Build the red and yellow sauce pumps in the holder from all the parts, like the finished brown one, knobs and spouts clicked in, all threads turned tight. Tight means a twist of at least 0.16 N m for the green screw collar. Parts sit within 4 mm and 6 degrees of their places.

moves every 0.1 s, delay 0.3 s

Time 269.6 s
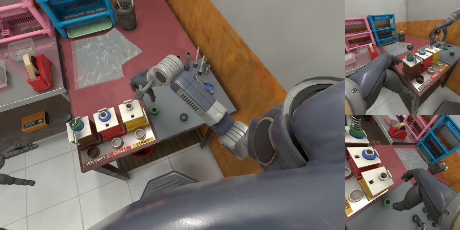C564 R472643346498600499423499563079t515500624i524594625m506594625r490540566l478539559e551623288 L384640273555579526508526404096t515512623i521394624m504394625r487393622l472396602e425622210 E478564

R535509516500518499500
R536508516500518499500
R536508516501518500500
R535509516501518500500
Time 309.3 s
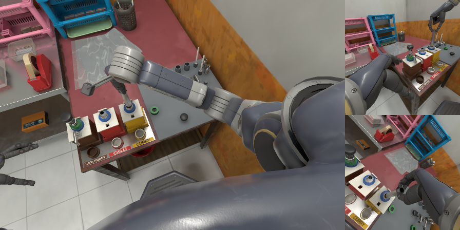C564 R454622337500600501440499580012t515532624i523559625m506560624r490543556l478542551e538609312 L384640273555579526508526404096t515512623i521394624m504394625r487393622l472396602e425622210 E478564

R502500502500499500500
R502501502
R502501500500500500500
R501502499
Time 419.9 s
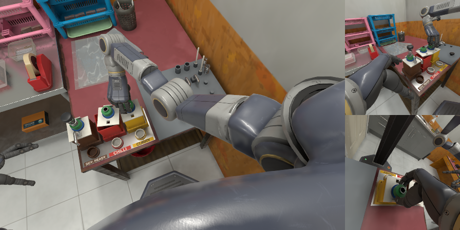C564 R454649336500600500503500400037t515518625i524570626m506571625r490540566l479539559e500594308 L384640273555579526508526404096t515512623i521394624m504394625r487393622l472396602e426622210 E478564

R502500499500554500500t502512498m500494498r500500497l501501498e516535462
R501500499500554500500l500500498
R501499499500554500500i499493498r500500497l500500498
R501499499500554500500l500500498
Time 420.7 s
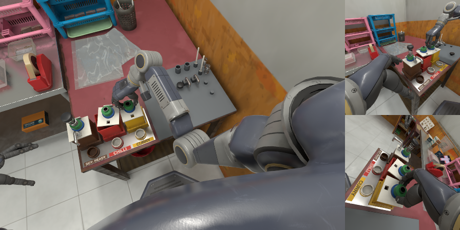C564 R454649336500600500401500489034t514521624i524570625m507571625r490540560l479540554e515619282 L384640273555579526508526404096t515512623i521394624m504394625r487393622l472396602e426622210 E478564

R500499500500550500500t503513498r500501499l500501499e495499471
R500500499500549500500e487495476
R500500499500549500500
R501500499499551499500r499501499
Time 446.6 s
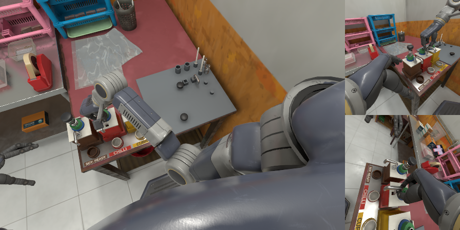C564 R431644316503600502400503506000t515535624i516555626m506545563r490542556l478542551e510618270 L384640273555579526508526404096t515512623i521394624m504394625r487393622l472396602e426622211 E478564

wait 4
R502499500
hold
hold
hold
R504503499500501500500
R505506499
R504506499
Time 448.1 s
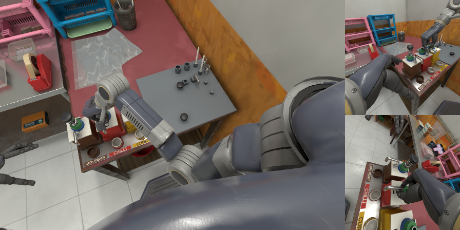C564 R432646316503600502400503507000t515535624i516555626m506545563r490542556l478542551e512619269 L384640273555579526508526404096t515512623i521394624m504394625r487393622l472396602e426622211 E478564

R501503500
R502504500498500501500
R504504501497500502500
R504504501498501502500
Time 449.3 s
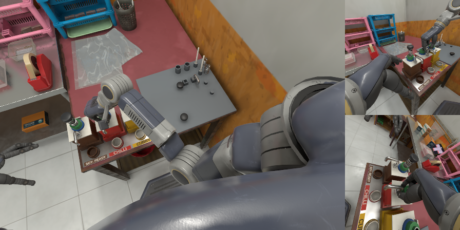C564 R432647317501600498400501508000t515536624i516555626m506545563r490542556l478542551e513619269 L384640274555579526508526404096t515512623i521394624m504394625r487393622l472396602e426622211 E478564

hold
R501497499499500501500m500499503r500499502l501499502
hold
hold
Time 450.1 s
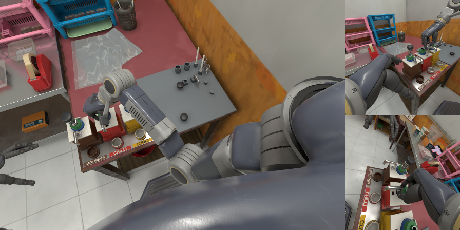C564 R432643317497600494400498508000t515534624i516555626m506544566r490542559l479541553e512619270 L384640273555579526508526404096t515512623i521394624m504394625r487393622l472396602e426622211 E478564

R501505499e499499497
R501503500
R501503500
R502503500499500501500
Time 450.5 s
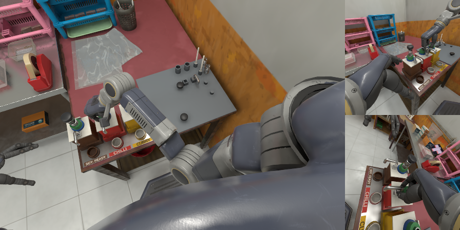C564 R432647316497600494400498508000t515534624i516555626m506544566r490542559l479541553e513619270 L384640273555579526508526404096t515512623i521394624m504394625r487393622l472396602e426622211 E478564

R503502500498500501500
hold
R502500500
hold
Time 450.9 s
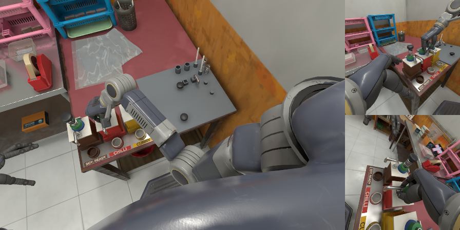C564 R432648317497600493400497508000t515534624i516555626m506544566r490542559l479541553e513619269 L384640273555579526508526404096t515512623i521394624m504394625r487393622l472396602e426622211 E478564

hold
R502502500499500501500
R503504501498500502500
R503506501
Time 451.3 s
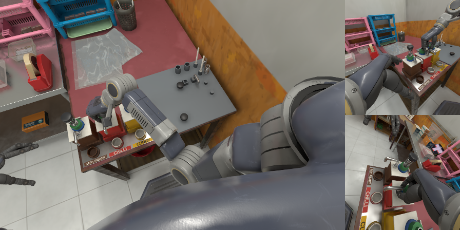C564 R432649317497600493400497508000t515534624i516555626m506544566r490542559l479541553e513619269 L384640273555579526508526404096t515512623i521394624m504394625r487393622l472396602e426622211 E478564

R502508500499500501500
R502510499t501505499
R503512498t502507498i501494498
R503512498t503508498i501493498m500501499r500501499l500500499
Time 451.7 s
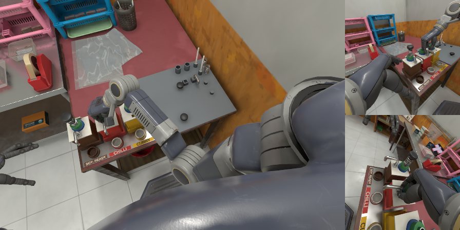C564 R432650317494599491400495509000t515535624i517555625m506544566r490542559l479541553e513620269 L384640273555579526508526404096t515512623i521394624m504394625r487393622l472396602e426622211 E478564

R503511498500500498500t502509497i501491497m500501498r500501498l500501499
Rt502510497i501490497m500501497l500501498
Rt502511496r500501498
Rt502512497
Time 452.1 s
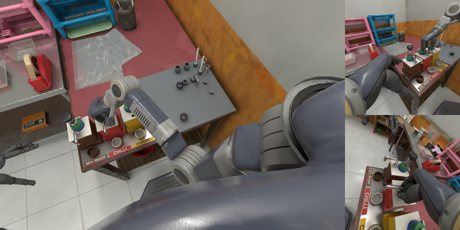C564 R432651318493599491401494509000t514535624i517554625m506544566r490542559l478541553e513620270 L384640274555579526508526404096t515512623i521394624m504394625r487393622l472396602e425622211 E478564

R504508499m500500499
R505504499
R504502499
R503501499t502510497i502489496r500500499
R503500499
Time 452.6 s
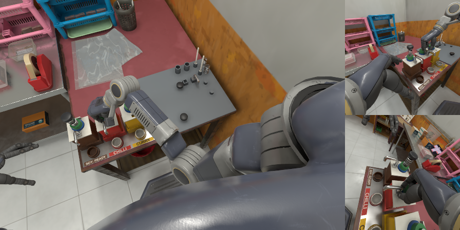C564 R432651318493599491401494509000t514535624i516553625m506545563r490543557l478542551e513620270 L384640274555579526508526404096t515512623i521394624m504394625r487393622l472396602e425622211 E478564

hold
hold
hold
Rt502505499i501495498
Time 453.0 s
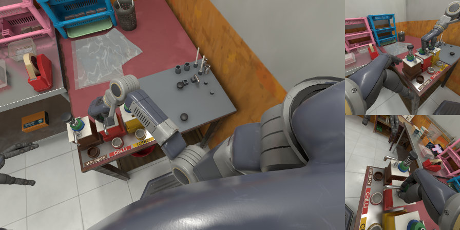C564 R433651317494599490401495509000t513536624i517553625m506545563r490543556l478541551e514620269 L384640274555579526508526404096t515512623i521394624m504394625r487393622l472396602e426622211 E478564

R502500499t501500500i500501500
R502499499t500498500i500502500
R502497499t500497500i499503500
R501488499t500496500i499503500
R501478499t501492500i499509499m500500502r500499502l500499501
R502471500t501488500i499515499m500500504r500497503l500499504
R505468503t501491500i499513500m500499504r500498506l500499503
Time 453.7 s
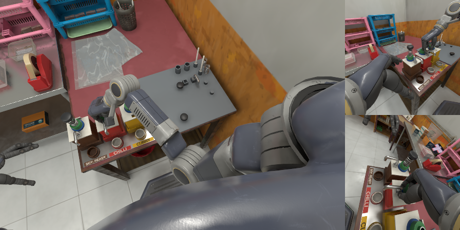C564 R433650317495599490400496509002t513534624i516557626m506545563r490543556l478541551e514620269 L384640273555579526508526404096t515512623i521394624m504394625r487393622l472396602e426622211 E478564

R512475509500500499500t501495500m500499507r500499503l501498506
R519486515500500498500r500500502l500500503
R528495522500499498500m500500506r500500502l500500503e497498508
R536499528501499498500m500499503l500500502
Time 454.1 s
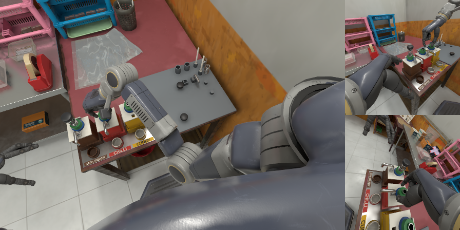C564 R434637318495599491401495509019t514523624i515570625m506544567r490540560l478540554e511618271 L384640273555579526508526404096t515512623i521394624m504394625r487393622l472396602e426622211 E478564

R541501532501499497500i500499500m500500502r500500502
R543503533501499496500m500500501r500500502
R542506533501499496500r500500502l501500501
R541508532501499497500r500500502
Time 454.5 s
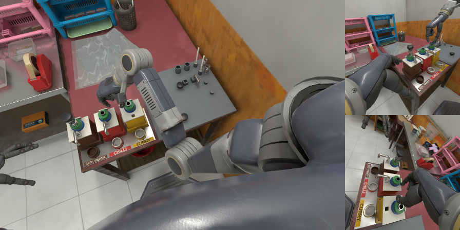C564 R447635329498600492400499508019t514523624i515572625m507543573r490541563l478539558e510617275 L384640273555579526508526404096t515512623i521394624m504394625r487393622l472396602e426622211 E478564

R541511532501499497500r500500502
R541513532501500497500e503496518
R541514532501500496500e502495519
R540514532501499496500
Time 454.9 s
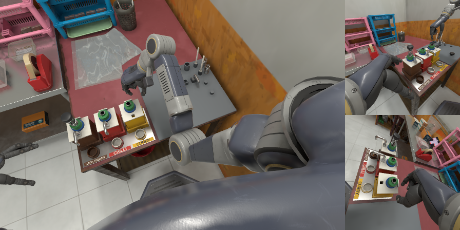C564 R466638344503600493400504507019t514523624i515571625m507543574r490540565l479539559e512617283 L384640273555579526508526404096t515512623i521394624m504394625r487393622l472396602e426622210 E478564

R540515531501499497500
R541514531502499497500
R541514532502500497500
R540514532502500497500
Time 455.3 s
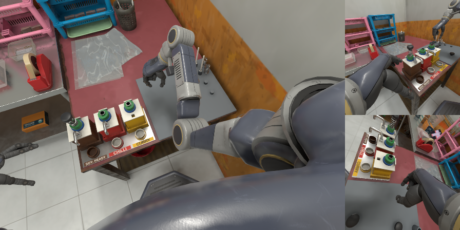C564 R484645359509599494401509506019t514523624i515571625m507543574r490540566l479539560e514615291 L384640273555579526508526404096t515512623i521394624m504394625r487393622l472396602e425622210 E478564

R540515532502499497500
R541514532501499496500
R541514531501500496500
R540514531502500497500
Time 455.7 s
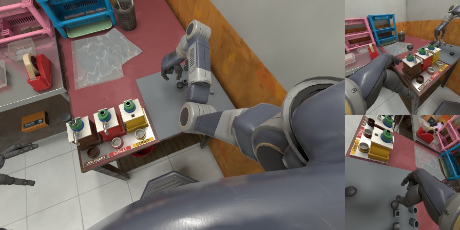C564 R502652374513599496401513505019t514523624i515571625m507543574r490540566l479539560e519612302 L384639273555579526508526404096t515512623i521394624m504394625r487393622l472396602e425622210 E478564

R536515528502499498500
R531515524502499498500
R521517516501500498500
R511517508
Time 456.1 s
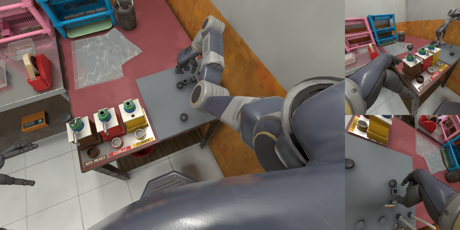C564 R520658388518598497402518504019t514523624i515571625m507543574r490540566l479539560e527605315 L384639273555579526508526404096t515512623i521394624m504394625r487393622l472396602e425622210 E478564

R504511502
R502503500
R500500499501500500500
hold
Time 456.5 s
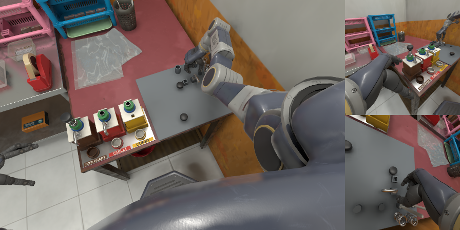C564 R528666394520598498402520504019t514523624i515571625m507543574r490540566l479539560e536597324 L384639273555579526508526404096t515512623i521394624m504394625r487393622l472396602e425622210 E478564

hold
hold
hold
hold
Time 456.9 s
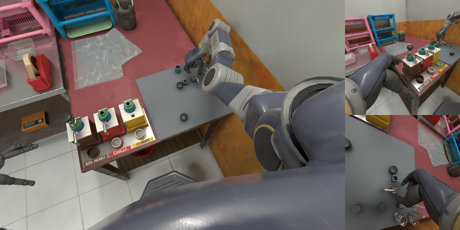C564 R528666395520598498402520504019t514523624i515571625m507543574r490540566l479539560e536597324 L384639273555579526508526404096t515512623i521394624m504394625r487393622l472396602e425622210 E478564

R500499498
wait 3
R500508499t501504500i500495500
R500516498501500499500
R500518498i500494500
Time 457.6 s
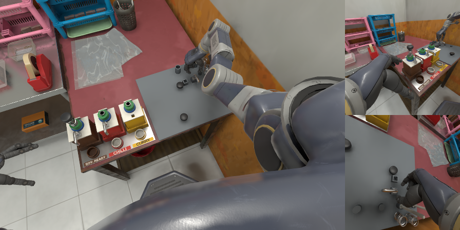C564 R527666394520598498402520504019t514523624i515571625m507543574r490540566l479539560e536597324 L384639273555579526508526404096t515512623i521394624m504394625r487393622l472396602e425622210 E478564

R500516499t500503501i500494500
R501509499t500503501i501494500
R501504499t500504500i501494500
Rt500505500i501494500
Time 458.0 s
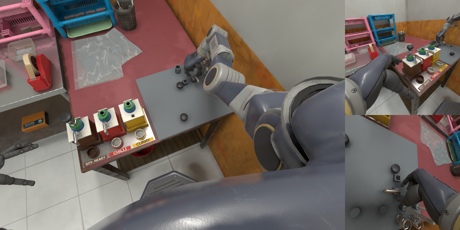C564 R527673394521598499402521504013t515526624i515566626m507543574r490540566l479539560e537597324 L384639273555579526508526404096t515512623i521394624m504394625r487393622l472396602e425622210 E478564

Rt500506500i500494500
Ri501494500
Rt500500499i501494500
Rt500504499i501496499
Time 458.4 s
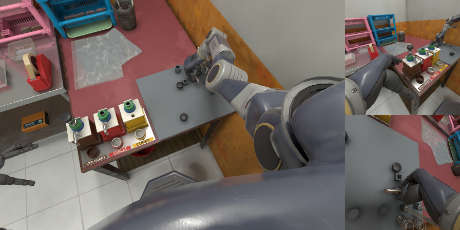C564 R527675394521598499402521504004t515531625i516558626m507543574r490540566l479539560e539595326 L384639273555579526508526404096t515512623i521394624m504394625r487393622l472396602e425622210 E478564

Rt501509497i501494497m500500499r500500499l500500499
Rt501514496i501490495m500500497r500500497l500500497
Rt501515496i501490495
Ri502488495m500500497r500500497
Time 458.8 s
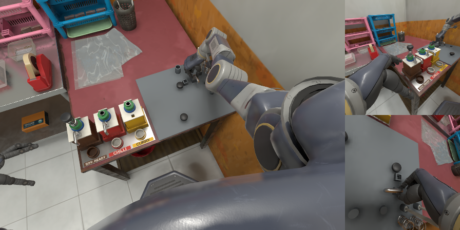C564 R527675394521598499402521504002t515531625i517554626m507543574r490540566l479539560e539595326 L384639273555579526508526404096t515512623i521394624m504394625r487393622l472396602e425622210 E478564

R501498499m500500497r500500497l501501498
R500495499t502513496m500500497l501501498
R500490499m500500497r500500497l501501498
R500483499m500500497r500500497l500500498
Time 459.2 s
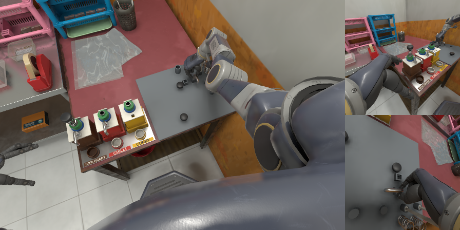C564 R527675394521598499402521504001t515533625i516556626m507544570r490540563l479539557e538596326 L384639273555579526508526404096t515512623i521394624m504394625r487393622l472396602e425622210 E478564

R500478498
R497477495m500500497r500501497l500500498e487505494
R492477491
R484480484500500501500
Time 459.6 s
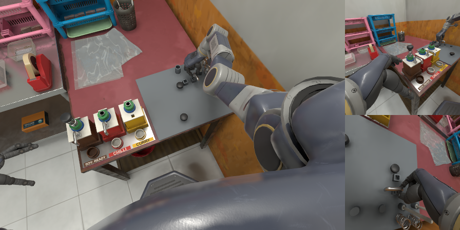C564 R527670394521598499402521504000t515535624i517556626m507544567r490540559l479540554e537597324 L384639273555579526508526404096t515512623i521394624m504394625r487393622l472396602e425622210 E478564

R477484476t502510497m500501498r499501499l500501499
R471486469499500501500
R466486466499500502500
R465486466500500502500t501510497r500501499l500501499
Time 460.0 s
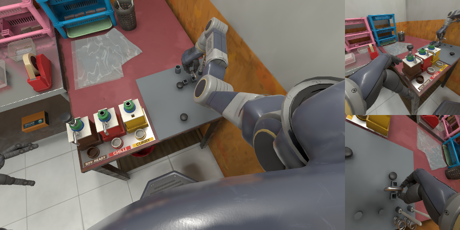C564 R522661389520598500402520504000t515535624i517556626m507544564r490541557l479540552e530602318 L384640273555579526508526404096t515512623i521394624m504394625r487393622l472396602e425622210 E478564

R466486466500500502500
R466487465499500502500
R466487466499500502500
R466487466499500502500e491508475
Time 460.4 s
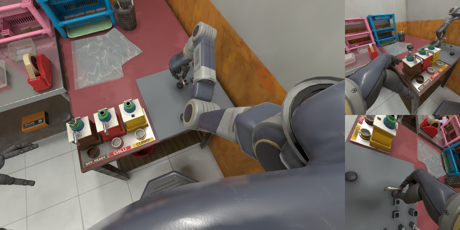C564 R507655375518598500402518505001t516535624i517556626m507545563r490542556l478542551e522611305 L384640273555579526508526404096t515512623i521394624m504394625r487393622l472396602e425622210 E478564

R466486466500500502500e492507475
R466486466500500502500e495506477
R466487466499500502500
R466487466499500502500
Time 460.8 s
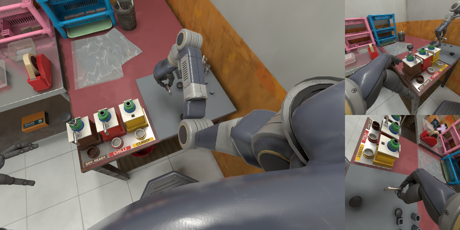C564 R491649359515599500401515505001t516535624i517556626m507545563r490542556l478542551e518617292 L384640273555579526508526404096t515512623i521394624m504394625r487393622l472396602e425622210 E478564

R466486466500500502500
R467487466500500502500
R468488467500500502500
R471493471500500502500
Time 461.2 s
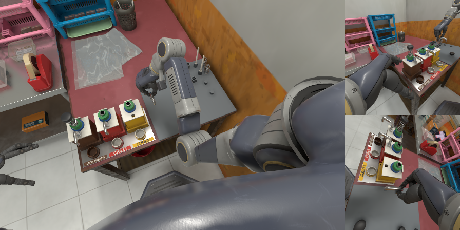C564 R475643344513599500401513505001t516535624i517556626m507545563r490542556l478542551e517619282 L384640273555579526508526404096t515512623i521394624m504394625r487393622l472396602e425622210 E478564

R476500475499500502500
R485508483
R492513490500500501500
R497510495
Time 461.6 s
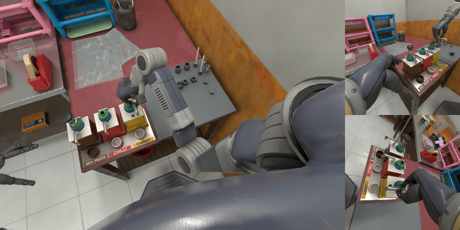C564 R461639331510599500401510505001t516535624i517556626m507545563r490542556l478542551e517621276 L384640273555579526508526404096t515512623i521394624m504394625r487393622l472396602e426622211 E478564

hold
R501500499
hold
hold
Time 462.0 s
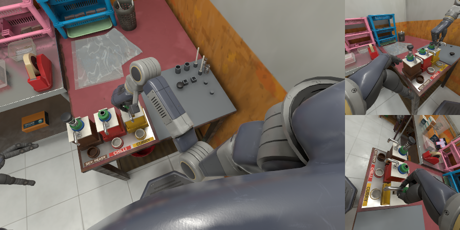C564 R457644327509600500401509505001t516535624i517556626m507545563r490542556l478542551e519622273 L384640273555579526508526404096t515512623i521394624m504394625r487393622l472396602e425622210 E478564

hold
hold
hold
R502499500
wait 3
R503503501
R504507501500499500500e500500497
R503506500
R502503499
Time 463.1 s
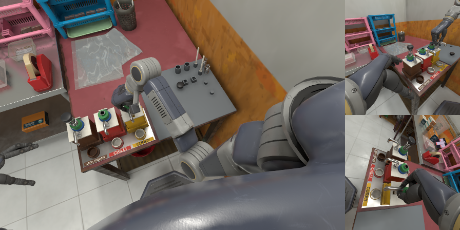C564 R457644327509600500401509505001t516535624i517556626m507545563r490542556l478542551e519622273 L384640273555579526508526404096t515512623i521394624m504394625r487393622l472396602e426622210 E478564

R502503499
R501504500
R501503500
R501503500
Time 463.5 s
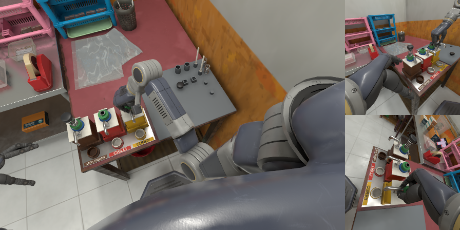C564 R458646327509600500400509504001t516535624i517556626m507545563r490542556l478542551e520622272 L384640273555579526508526404096t515512623i521394624m504394625r487393622l472396602e426622210 E478564

R502503500499500501500
R502502500497500502500i502486495r500501500
hold
R501500500
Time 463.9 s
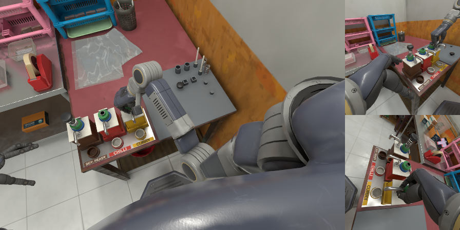C564 R458648327509600499400509504001t516535624i517556626m507545563r490542556l478542551e520622272 L384640273555579526508526404096t515512623i521394624m504394625r487393622l472396602e426622211 E478564

hold
hold
R501501499498500501500
R501504499497500501500
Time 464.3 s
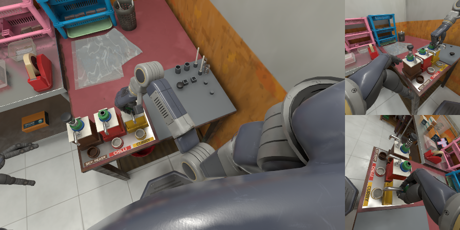C564 R458649327508600497400508504001t516534624i516555626m507545563r490543556l478542551e520622272 L384640273555579526508526404096t515512623i521394624m504394625r487393622l472396602e426622210 E478564

R502507500498500501500
R502509500
R503512499
R503514499
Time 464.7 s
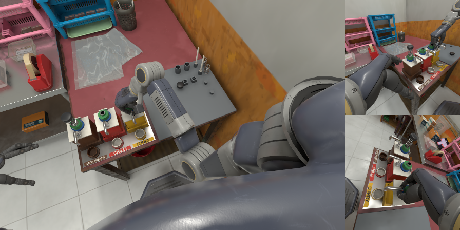C564 R458650327507600495400507503001t516534624i516555626m507545563r490543556l478542551e520622272 L384640273555579526508526404096t515512623i521394624m504394625r487393622l472396602e426622211 E478564

R504514499t501514496i502491496
hold
hold
R505509498
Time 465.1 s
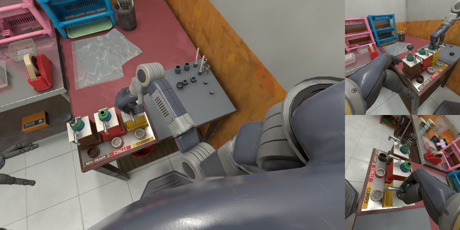C564 R456651328504600495400505503002t515531625i517552625m507545563r490543556l478542551e520622273 L384640274555579526508526404096t515512623i521394624m504394625r487393622l472396602e425622211 E478564

R505505498
R505502498
R504501498
R503501498t501513497
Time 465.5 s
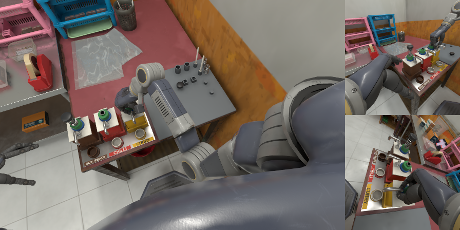C564 R457651328505600495400505504002t515531625i518552624m507545563r490543556l478542551e520622273 L384640274555579526508526404096t515512623i521394624m504394625r487393622l472396602e425622211 E478564

hold
hold
hold
R502500499t501509497i501492497
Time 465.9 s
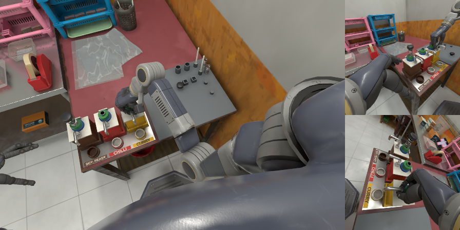C564 R457650327506600494400506503001t515533625i517554625m507545563r490543556l478542551e520622272 L384640273555579526508526404096t515512623i521394624m504394625r487393622l472396602e426622210 E478564

Rt500503499i500497499
R502499499t500499500i500501500
R502497499t500498500i500502500
R502489499t500497500i500503500
R502479500t500495500i500504500
R503472501500501500500t500491500i499513500m500499505r500498503l501498502
R505469503500502500500t500493499i498512500m500499504l500499503
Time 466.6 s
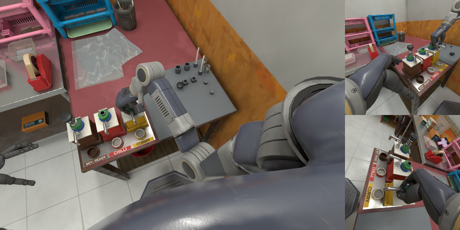C564 R458650327506600494400507503003t515532625i517556625m507545563r490543556l478542551e520622273 L384640273555579526508526404096t515512623i521394624m504394625r487393622l472396602e426622210 E478564

R511477509500505500500m500498508r500498507l501498506
R518487517500508500500t501499499m500500506r500500505l500499503
R527496525500512501500m500500506r500499503e499500504
R534501532501516501500t500501500r500500502l500499503
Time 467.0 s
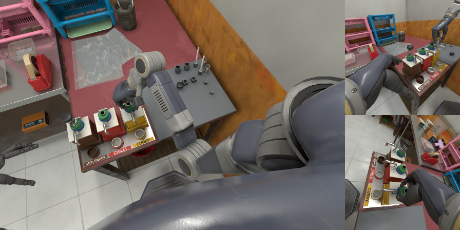C564 R459639328506600494400506505015t515524625i516566625m507544566r490542558l478541553e517621275 L384640273555579526508526404096t515512623i521394624m504394625r487393622l472396602e426622211 E478564

R538503535501518500500r500500502l501499503
R539503536501519500500r500500502
R538503536501518500500m499500501r500500502l500500502
R538503536501518501500
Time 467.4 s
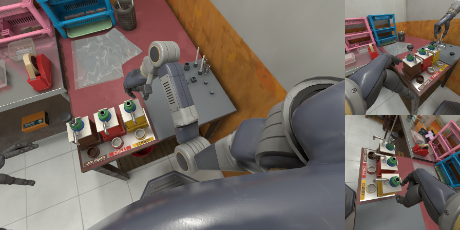C564 R469635339504600494403505523018t515523624i515570625m507543573r490541563l478539556e517620277 L384640273555579526508526404096t515512623i521394624m504394625r487393622l472396602e426622210 E478564

R538503536502519501500
R539504536502519500500e497495512
R538503536502518500500
R538503536501518500500
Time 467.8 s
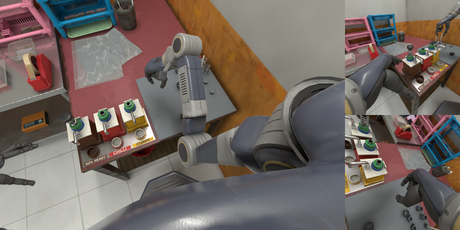C564 R486637355501600494413504550017t515524624i515570625m506543574r490541565l478539560e518620282 L384639273555579526508526404096t515512623i521394624m504394625r487393622l472396602e425622210 E478564

R538503536501519499500
R538503536502519499500
R538503536502518500500
R538503536502518500500
